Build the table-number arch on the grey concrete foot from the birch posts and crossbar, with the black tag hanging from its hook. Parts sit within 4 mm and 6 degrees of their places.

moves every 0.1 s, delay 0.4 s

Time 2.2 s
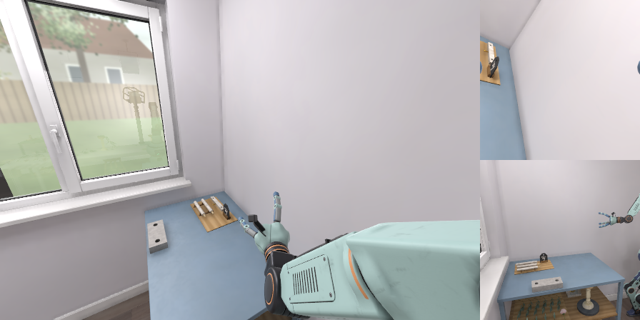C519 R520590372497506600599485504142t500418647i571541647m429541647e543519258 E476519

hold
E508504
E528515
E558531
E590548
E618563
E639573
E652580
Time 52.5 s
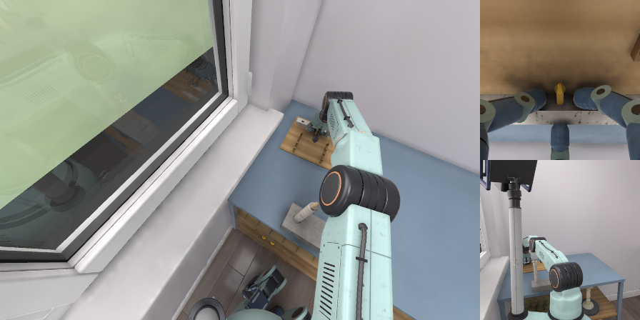C560 R589657382520591536446480582029t500478646i520510645m479512646e555583277 E554560

R500491500
R500497500
hold
hold
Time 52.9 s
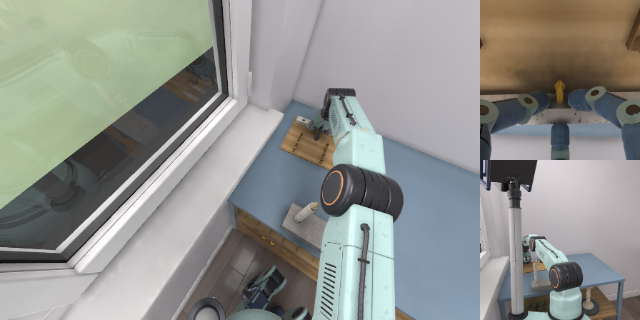C560 R589651382520591536446480582025t500480646i517507645m479512647e555580277 E554560

R497489495
R495479487
R494473474
R494472462499501500500
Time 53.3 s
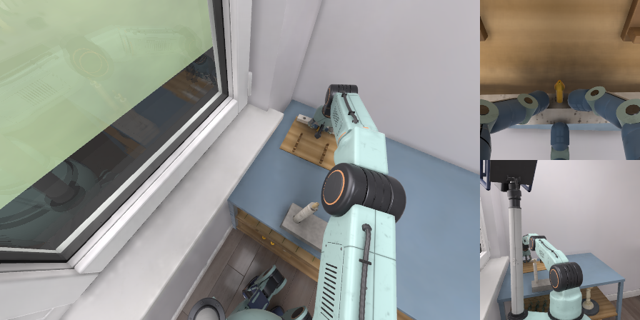C560 R589650382520591536446480582025t500480646i517507645m479512647e555580277 E554560

R494472456499501501500
R494472455499501501500
R495472453
R495473454498501501500
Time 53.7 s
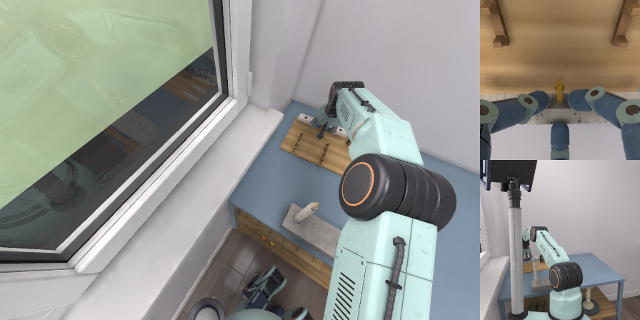C560 R587639369520591536447479582025t500480646i517507645m479512647e555557269 E554560

R495473455
R495473456498501501500
R495473456
R494472454499501501500
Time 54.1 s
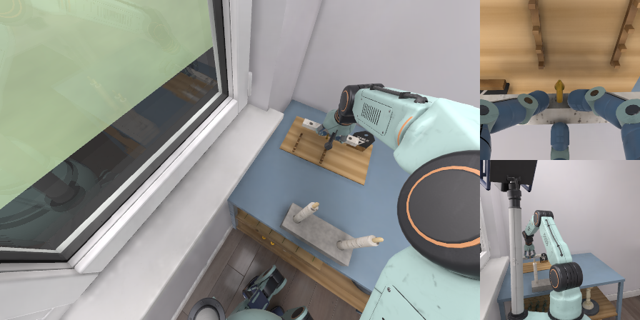C560 R584626349520592535448479583025t500480646i517507645m479512647e554534252 E554560

R494472455499501501500
R495472455498501501500
R495472455
R494474455498501501500
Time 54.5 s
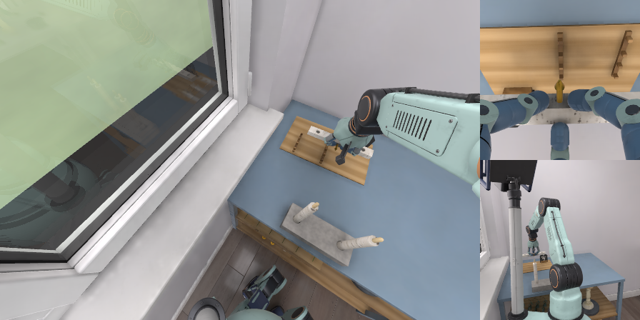C560 R582616331519592534449479584025t500480646i517507645m479512647e551519235 E554560

R492475453
R490479454499501501500
R488484454
R486490455498501501500
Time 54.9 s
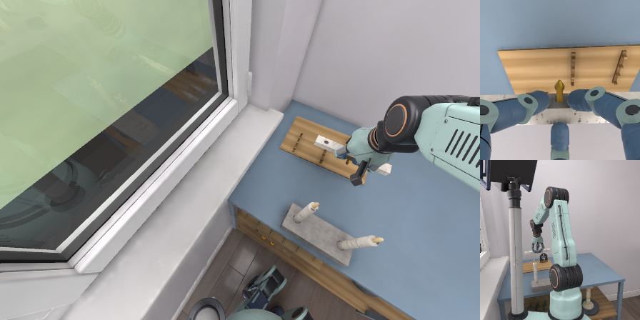C560 R579604311519592533451480585025t500480646i517507645m479512647e546509214 E554560

R484496458
R483500462
R481504462
R481506465
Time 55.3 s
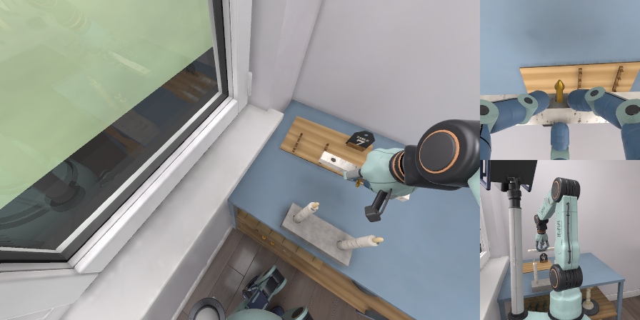C560 R574597290519593532452480585025t500480646i517507645m479512647e540504194 E554560

R484506474
R489506483
R494504490
R497502495
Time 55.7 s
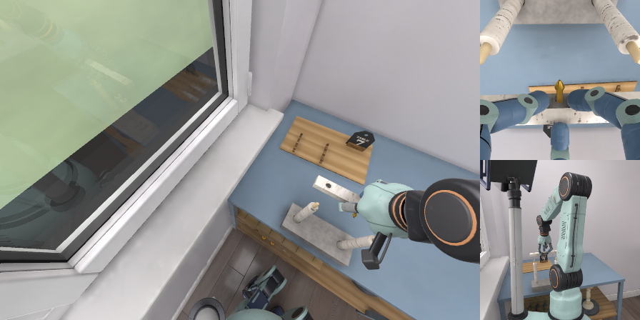C560 R566599274519593532452480586025t500480646i517507645m479512647e535504177 E554560

hold
hold
hold
R500503501500501501500
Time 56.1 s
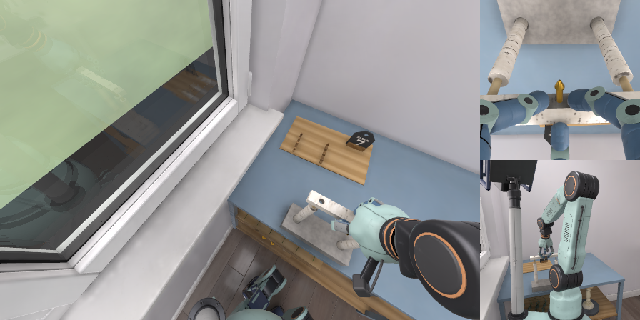C560 R562601268518593531452480586025t500480646i517507645m479512647e534505172 E554560

R500506501501501502500
R500510501
R499512500
R499513500
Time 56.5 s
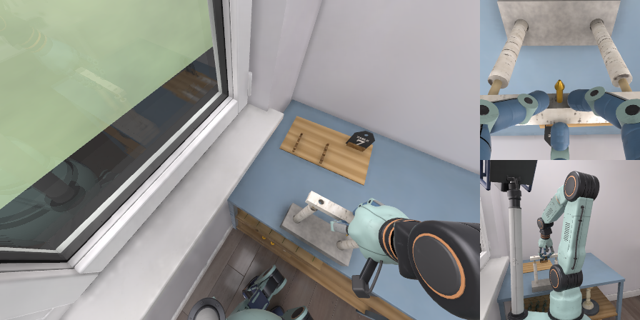C560 R562601268518593531453480586025t500480646i517507645m479512647e534505173 E554560

R500513500
R500509500
hold
hold
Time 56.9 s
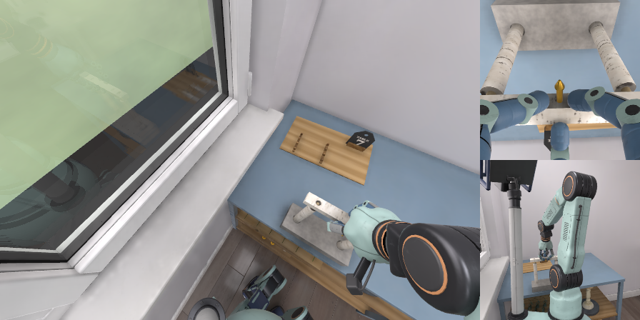C560 R562606269517593532453479586025t500480646i517507645m479512647e534504176 E554560

hold
Rt500502499
Rt500498500i501503500m504498498
Rt500489501i509508501m496503499
Rt500484501i515511501m490506499
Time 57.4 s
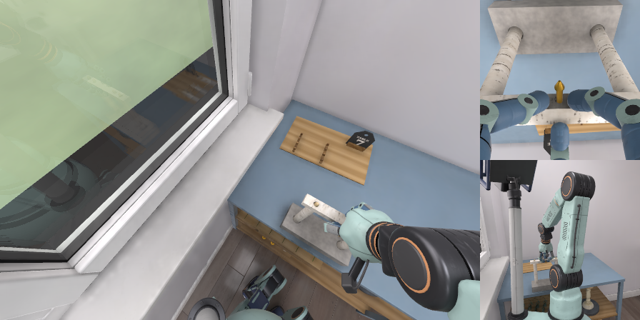C560 R562609269517593532453479586025t500480645i516507645m479512647e534504177 E554560

Rt500485501i514510502m488507500
Rt500492500i509505501m492505500
hold
Rm499500500
R500498499t500494500i505503500m495503500
R498489496t500482500i515509500m485509500
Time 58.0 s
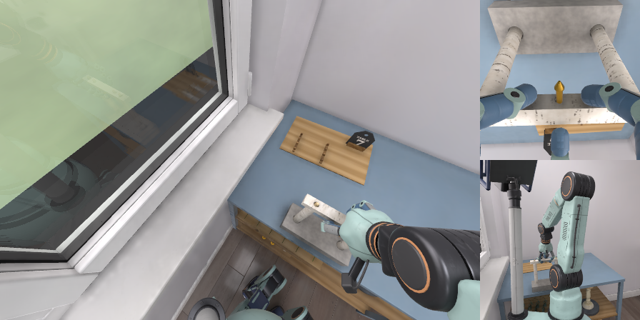C560 R562609269517593532453479586054t500464647i530517647m470518646e534504177 E554560

R498478495t500477500i520512500m479512500
R503470501501503501500
R510468512502506502500m491505500
R520478527503509503500
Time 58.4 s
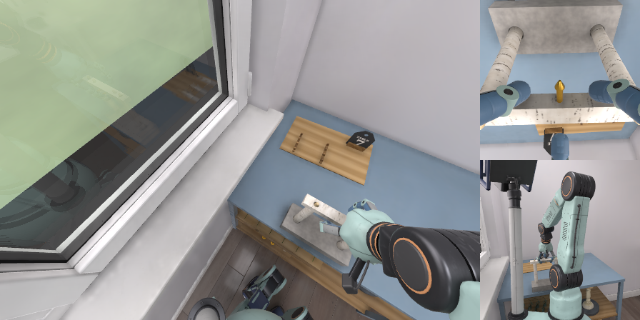C560 R562607268517593532453479586070t500456647i537521647m463522647e534504175 E554560

R527493538504512504500
R531504543505513504500
R531510543505513504500
R531514542505513504500
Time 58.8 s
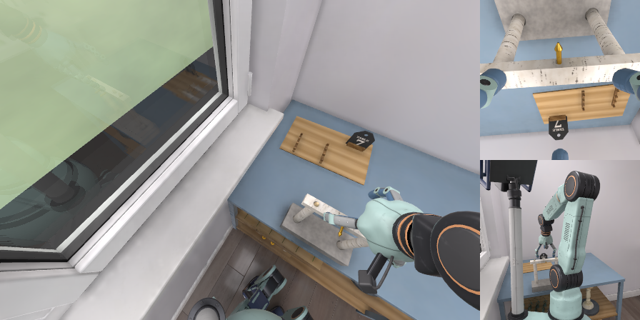C560 R568594275517593534464474590106t500439647i552530647m447531647e533504175 E554560

R531517541506513503500
R531519541506514503500
R529520541506513504500
R529521540506513503500
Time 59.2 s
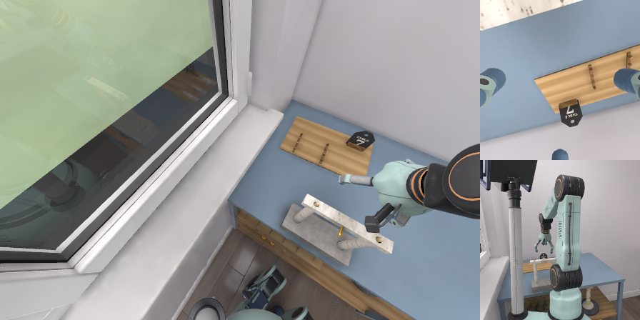C560 R579598292517592536481468593106t500439647i553530647m447531647e540504196 E554560

R529522540505513503500
R529523539505513503500
R529524540505513503500
R528524540506512503500
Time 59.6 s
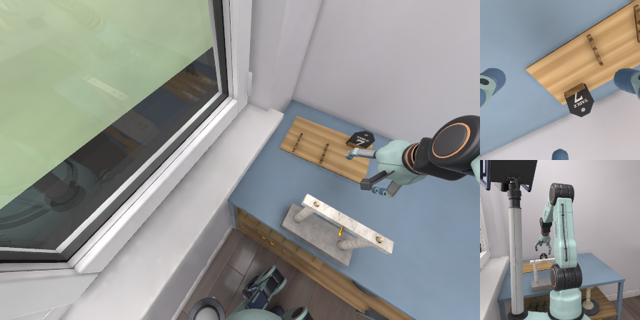C560 R593606310519590539502460592106t500439647i553530647m447531647e549510215 E554560

R528525538506512503500
R528527538505513503500
R526527537505512503500
R522529532504509503500
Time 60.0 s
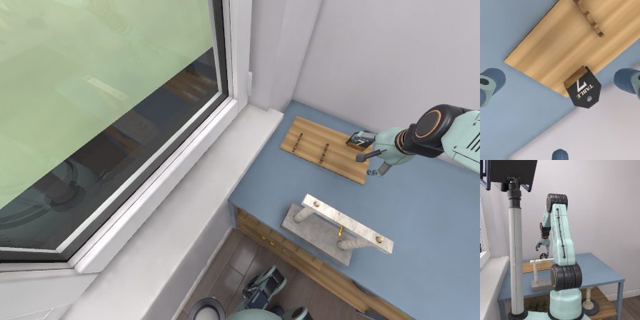C560 R606616327521589541522455587106t500439647i553530647m447531647e558520232 E554560

R517528525504507502500
R510523517503505500500
R506518511502503500500
R503511506
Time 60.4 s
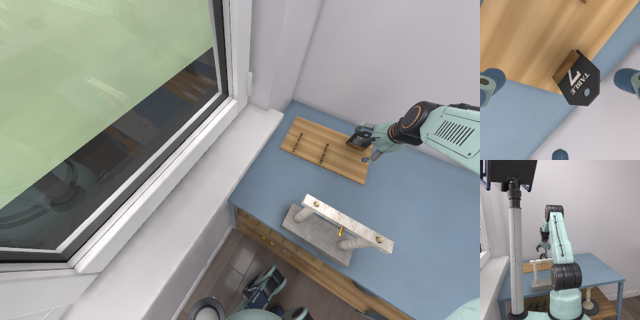C560 R617628343523588542538452579106t500439647i553530647m447531647e567535247 E554560

R502505503
R500502501
hold
R500500500
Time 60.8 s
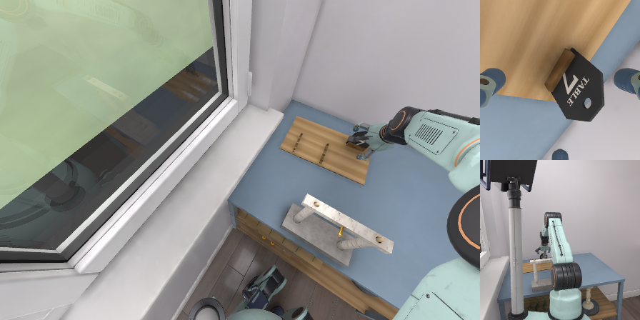C560 R620636348525587543543450575106t500439647i553530647m447531647e569543252 E554560

hold
R501501501
R503508505
R505515509500499500500
R506518511
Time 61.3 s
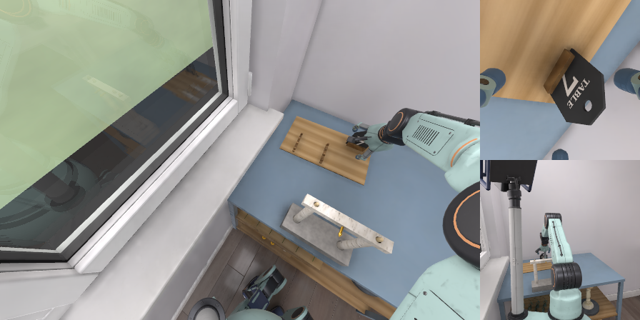C560 R621637349525587544543450575106t500439647i553530647m447531647e569543253 E554560

R506517510500499500500
R505516509
R504513507
R502508504
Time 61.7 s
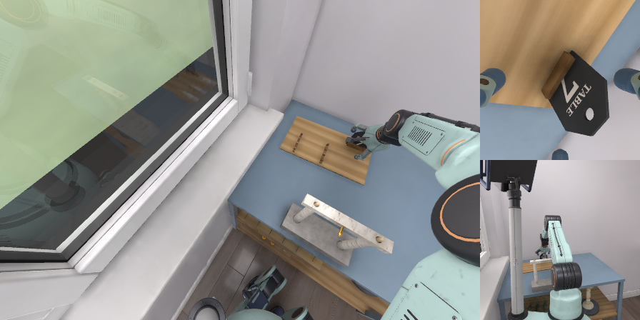C560 R623643353524587543542450576106t500439647i553530647m447531647e571549256 E554560

hold
hold
Rt500509500i495497500m505497500
Rt500515500i490494500m510494500
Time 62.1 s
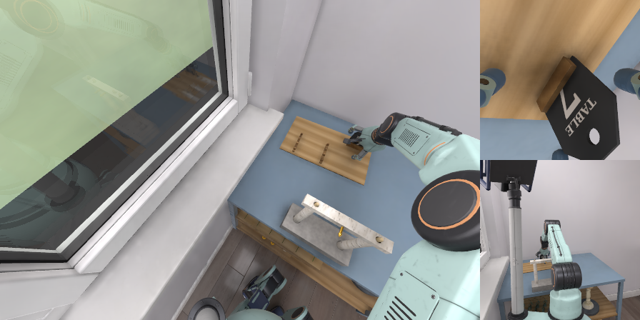C560 R624648355524587544542450576106t500439647i553530647m447531647e573555259 E554560

Rt500512500i490494500m510494500
Ri491495500m509494500
Rt500502500i501501500m499501500
Rt500502500
Ri495499500m505499500
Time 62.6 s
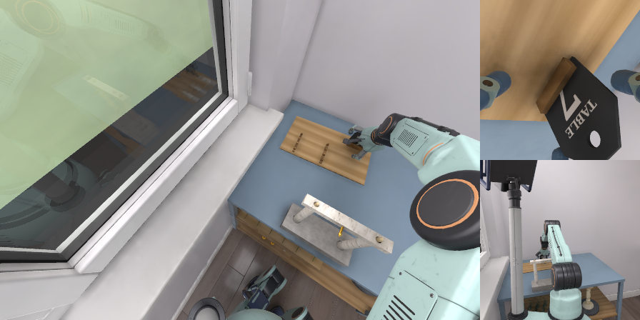C560 R624648355524587544542450576088t500451647i546526647m453526647e573555259 E554560

Rt500504499i489495499m511495499
Rt500505499i489494499m511494499
hold
Rt500502500
